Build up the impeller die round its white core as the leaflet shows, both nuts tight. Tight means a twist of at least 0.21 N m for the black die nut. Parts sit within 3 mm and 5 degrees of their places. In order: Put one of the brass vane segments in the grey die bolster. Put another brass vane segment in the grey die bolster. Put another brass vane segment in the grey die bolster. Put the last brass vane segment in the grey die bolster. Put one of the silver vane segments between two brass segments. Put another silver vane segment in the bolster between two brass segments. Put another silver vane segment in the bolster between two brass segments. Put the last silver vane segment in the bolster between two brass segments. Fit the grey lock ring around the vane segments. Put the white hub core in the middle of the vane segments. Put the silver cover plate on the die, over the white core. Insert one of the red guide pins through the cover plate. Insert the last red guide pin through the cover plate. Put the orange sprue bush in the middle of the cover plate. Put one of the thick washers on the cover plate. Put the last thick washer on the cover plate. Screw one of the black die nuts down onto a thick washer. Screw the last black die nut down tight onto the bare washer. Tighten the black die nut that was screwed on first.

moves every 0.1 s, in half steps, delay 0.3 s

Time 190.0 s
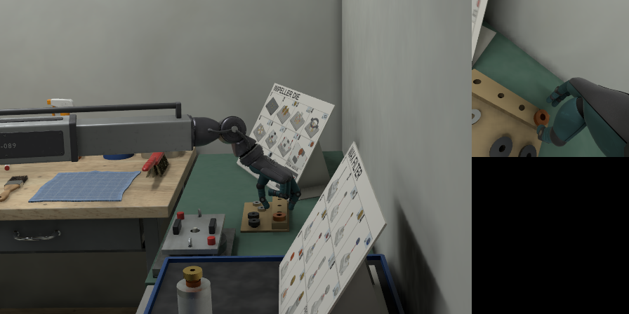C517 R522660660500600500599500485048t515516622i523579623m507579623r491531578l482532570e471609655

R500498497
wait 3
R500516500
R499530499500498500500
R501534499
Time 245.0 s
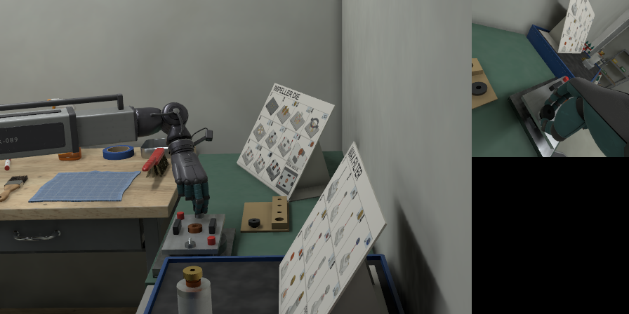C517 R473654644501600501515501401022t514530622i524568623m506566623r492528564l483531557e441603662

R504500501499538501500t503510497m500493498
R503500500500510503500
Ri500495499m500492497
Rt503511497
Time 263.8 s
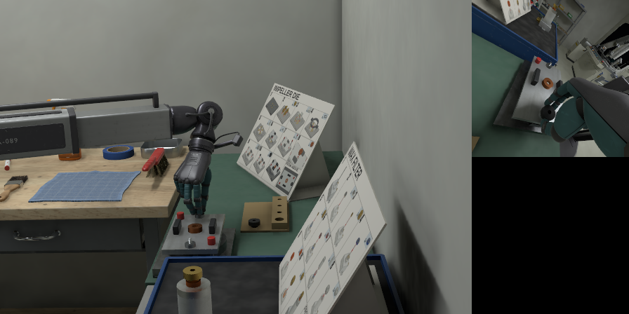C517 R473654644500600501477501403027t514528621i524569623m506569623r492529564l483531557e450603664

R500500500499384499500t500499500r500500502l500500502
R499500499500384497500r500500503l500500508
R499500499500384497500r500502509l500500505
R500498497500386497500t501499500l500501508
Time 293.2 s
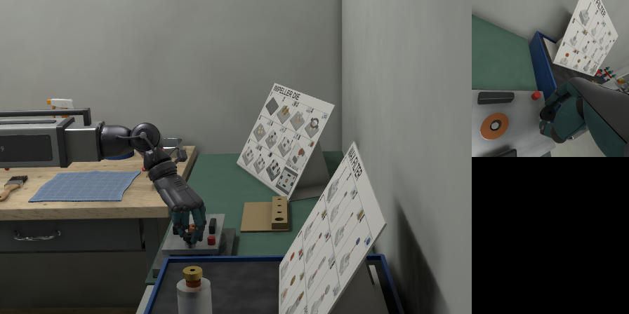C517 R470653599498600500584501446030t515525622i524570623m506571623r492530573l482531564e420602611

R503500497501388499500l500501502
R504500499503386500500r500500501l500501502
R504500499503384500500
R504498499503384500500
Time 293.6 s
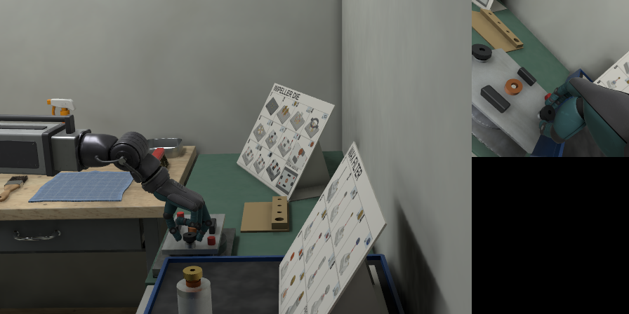C517 R470653599499600498599501516031t515525622i524571623m506571623r491531577l482532568e419602597

R503498500501384501500l500500501
R503500500500384503500
R503500500500382503500
R503500503500384503500
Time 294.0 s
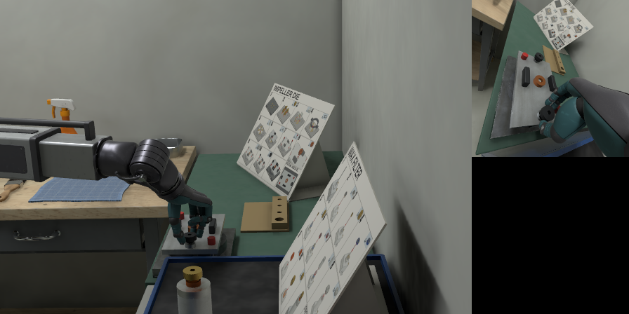C517 R470653599501600499543500590031t515525622i524571623m506571623r491531579l482533570e441602579

R503500503501414504500
R503500503501462504500
R501500501500490503500
hold
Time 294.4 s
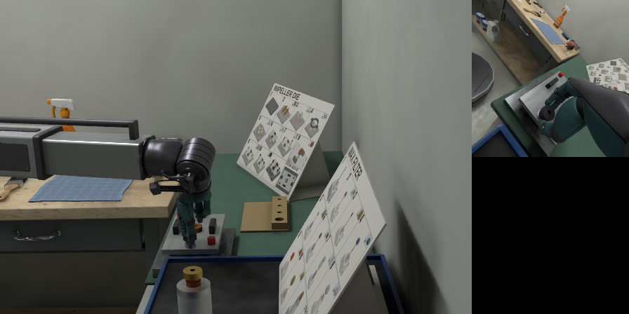C517 R470653599502600500460501592031t515525622i524571623m506571623r491531579l482532570e461602581

Rm500499500
R501500501500502500500t500503500i500497500m500495500
Rt500504500i500496500
R501500501500502500500t500501500i500498500m500499499
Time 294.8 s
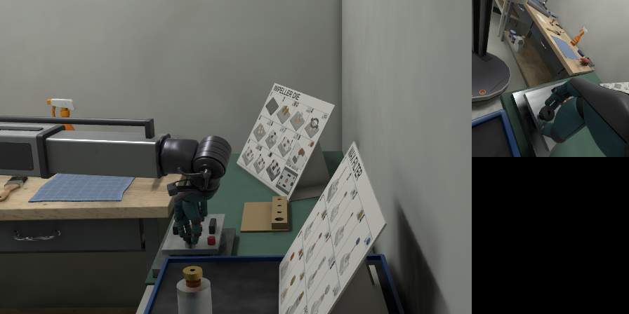C517 R470653598500600501452500588031t515525622i524571623m506571623r491531579l482532570e463602582

R501500501499504501500t501507498i500498499m500496498r500500498l501500499
R501500501499532501500t501514496i499495499m500492497r500499496l501499496
R499500501500578500500t501515495i499493499m500491497
R499500501500608500500t502517494i499491498m500491497r500499496l501499496
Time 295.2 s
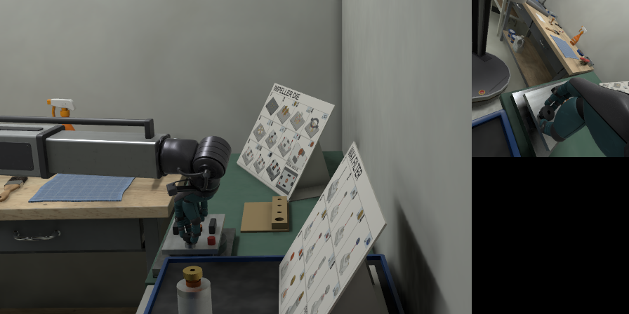C517 R470653599500600501453500588026t515527622i524568623m506568623r491531579l482532570e463602582

R499500501501616499500t503519493i499491498m500490496r500499496l502500496
R499500501500616497500t503520493i499489498m499488496r500499496
R499498501499616499500i498490498m499489496r500499496l501500496
R500498503500616500500t503518494i498491498r500499496l500499496
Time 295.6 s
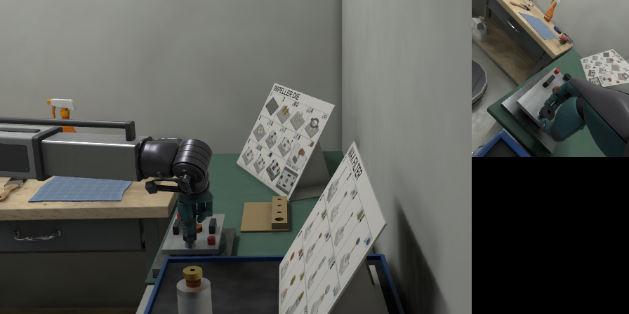C517 R470653598499600500501500600022t514530621i524567623m506566622r491530575l483531566e451602578

R500500503500616497500t503516495i498492498m500491497r500499496l500499496
R500500503499614496500t502513496i499494499m500493498r500499496l500500497
R499498504499612499500t502511496i499495499m500494498r500500496
R500498506499610499500t501509497i499495499m500494498r500500496
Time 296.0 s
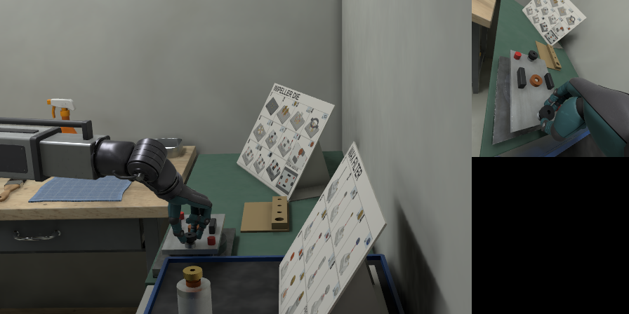C517 R470653598498600501584501555022t515530621i524567623m506566622r492529570l484531560e424602589

R503500506499610499500t501507498i499495499m500494498
R503500506499610499500r500500497
R503500506497614500500t502508498
R503500503497616500500
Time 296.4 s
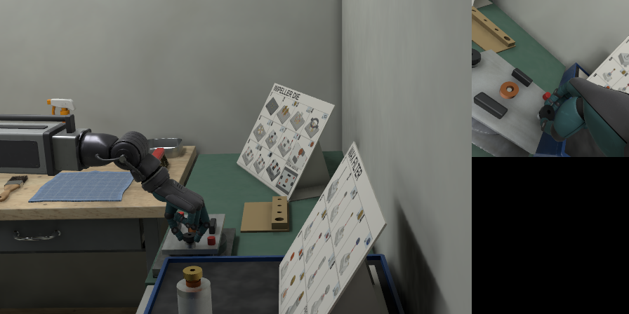C517 R470653599499600502597502474023t515529621i524567623m506567623r492528566l483531557e419602607

R504500504497616500500t503509498r500501498
R504500504499616501500
R503500503500616503500
R504500501500616503500
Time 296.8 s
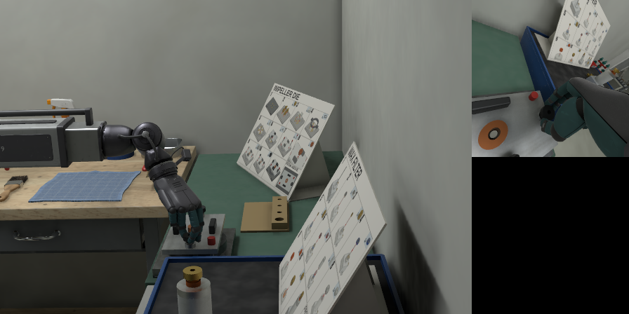C517 R470653599501600502543501410023t514529622i524567623m506566623r492528565l483531557e432603623

R504500501500616503500
R504500501500594503500t501508497r500500498
R504500501501550504500t501507498i499496499m500495499
hold
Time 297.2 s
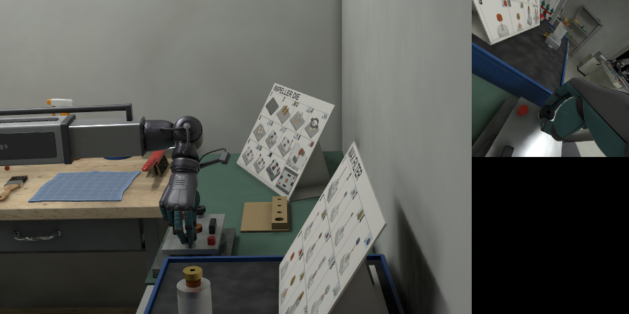C517 R470653599502600500459501409023t515529622i524567623m506566623r492529565l483531556e456602624

Rt502508498i499495499m500494498
R501500501t502509497
Rt501505499i500497500m500496499r500500499
R501500501499498501500t500501500i500499500m500500501r500500499l501500500
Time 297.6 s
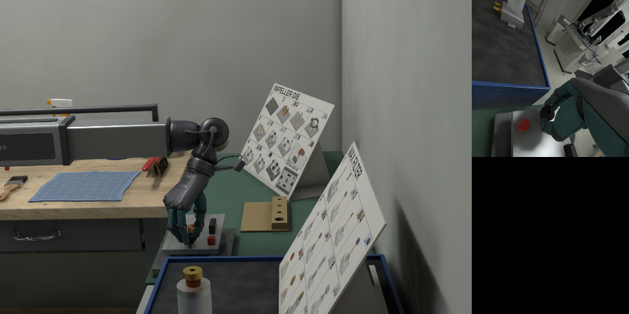C517 R470653599501600500432501427023t515529622i523568623m506567623r492529564l483531556e462603621

Rt500499500i500501500m500501500r499500500l500500499
R501500501500498500500m500501500r499500500l500500501
R501500501500476500500t500499500i500501500m500501500r500500499l500500501
R501500501500430500500t500499500i500502500m500502500r501500500
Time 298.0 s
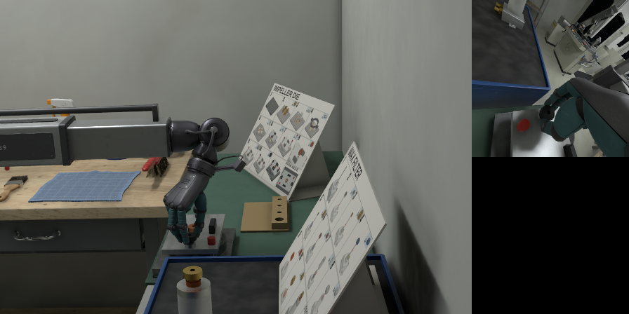C517 R470653599500600500432500426025t514528622i524568623m506567624r492529564l483531556e462603622

R500500503499396499500t500498500
R499500504497386500500m500501499
R499498501497386500500
R499498501499384499500i500499500
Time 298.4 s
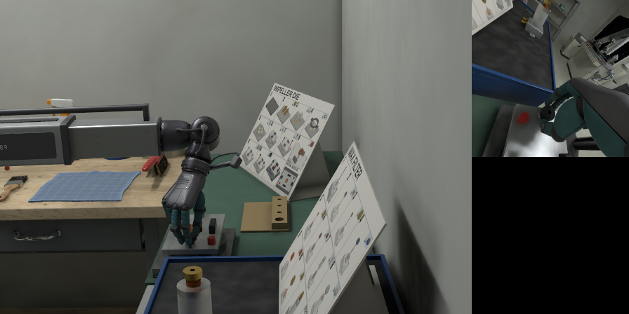C517 R470654599500600501472501404029t514527622i524570623m506570624r493529565l483531557e450603626

R499500501500384497500m500501500r499500502l500500502
R499500499500384497500r499501505l500500506
R499498499500384497500t500499500
R499498499500388497500r499501506l500501505
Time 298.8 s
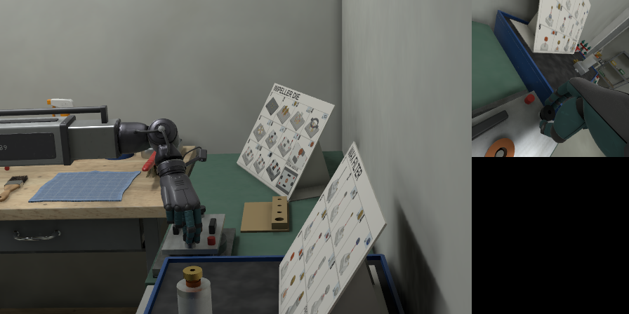C517 R470654599499600500555501417030t514526622i524570623m506571623r493529565l483531557e428603620

R500498497500390497500l499501504
R501500496501390499500r500501503l499501504
R503500497501390499500r500501503
R504500499501388499500m500499500
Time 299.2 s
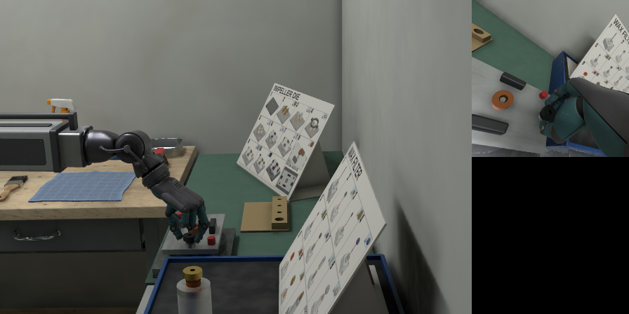C517 R469654599499600499599501488031t514525622i524570623m506571623r491530573l482532564e418603603

R504500499503386500500t501500500l501500503
R504500499503384500500i500501500r500500502l501500504
R503498500501382501500l500501502
R503498500501384504500l500501502
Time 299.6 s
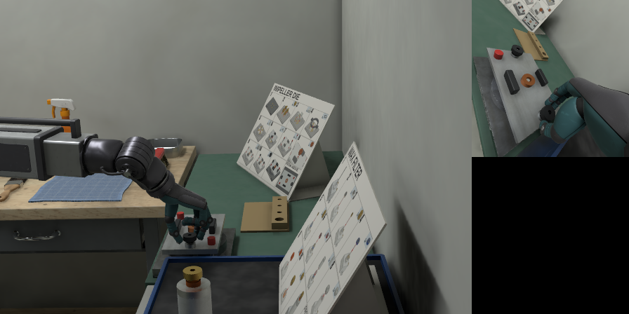C517 R470654599500600499575500566030t515525622i524570623m506571623r491531576l482532567e428603586

R504500501501384504500l500500502
R504500501500384503500l500500501
R504500501500398503500l500500501
R503498503501442504500
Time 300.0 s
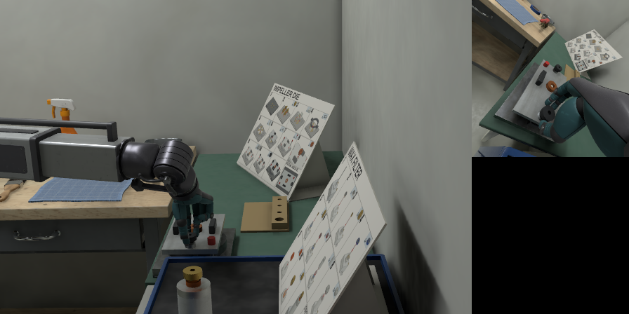C517 R470653598501600499508501600031t515525622i524571623m506570623r491531578l482533569e444603579

hold
R500500500
hold
hold
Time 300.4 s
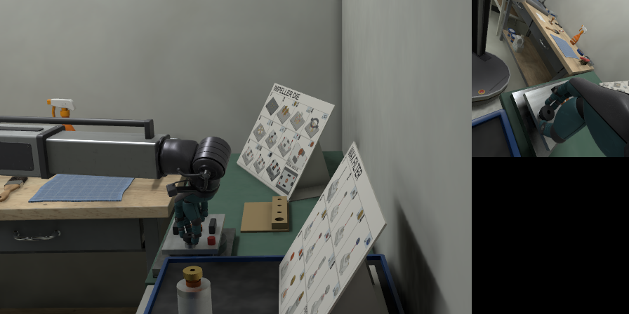C517 R470653599500600501452500588031t515525622i524571623m506570623r491531578l482532570e463603582

Ri500499500m501499500
Rt500504500i500496500m501496500
R501500501500502500500t500505499i500497500m500497499
R501500501500510500500t501518495i499491498m499491497r500500497l501500498
R500500503499550499500t502523491i499488497m499488495r500499496l501499496
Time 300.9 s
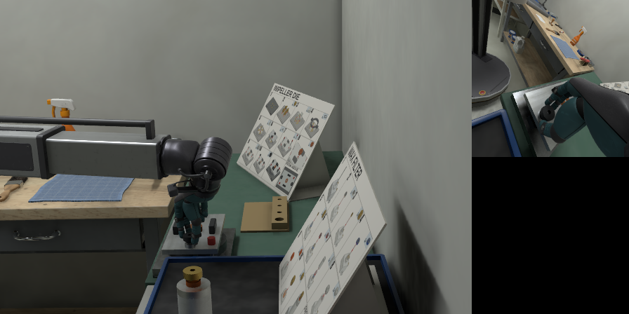C517 R470653598500600501452499588029t515526622i524569623m507569623r491531578l482532570e463603582

R499500501499592499500r500499496l502499496
R499498501500612500500t503521492i498488497m500489496r500499496l502499496
R500498503500616500500r500499496l501500496
R500498503501616499500t504520493i498489498m500490497r500499496l501499496
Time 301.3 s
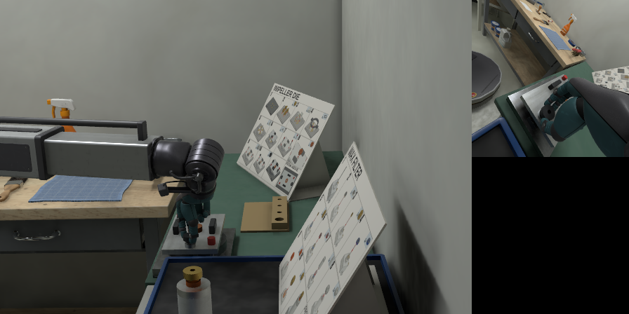C517 R470654598500600500487500599022t514530621i524566623m506566622r492530575l483531566e454603579

R500498503500616497500t503519493i498491498m500491497r500499496l501499496
R500498503500616497500t503517494i498492498m500492497r500499496l501500496
R499498504500616497500t503514495i498493498m500494498r500499496
R500498506499614499500t502512497i499494499m500495499r500499496
